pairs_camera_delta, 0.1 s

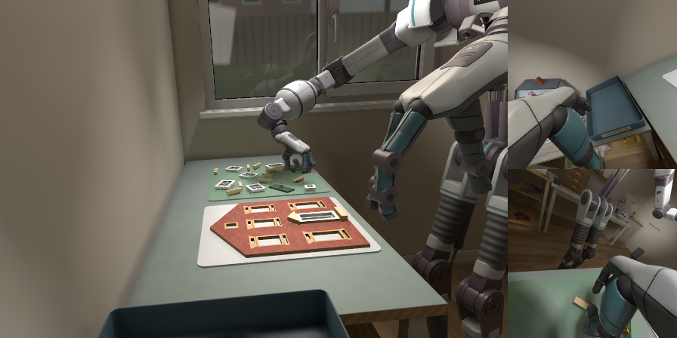R 175 18 1347, 4 97 25, 78 12 -61, 14, tips 24 34 134, 26 81 136, 8 54 93. L 207 23 396, 5 96 26, 95 -12 28, 119, tips 21 13 152, 30 -130 154, 6 -130 154. Base. Camera 418, -5 -96 -26

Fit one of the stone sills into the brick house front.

R: position x=+0 y=+4 z=+4 rotation rx=+0.5 ry=-0.4 rz=-0.3 grip=-2 thumb thumb_x=+0 thumb_y=+1 thumb_z=-1 index index_x=+0 index_y=-1 index_z=-1 middle middle_x=+1 middle_y=+0 middle_z=+0 | L: position x=+0 y=+1 z=+0 | base forward=+0 left=+0 turn_left=+0.0
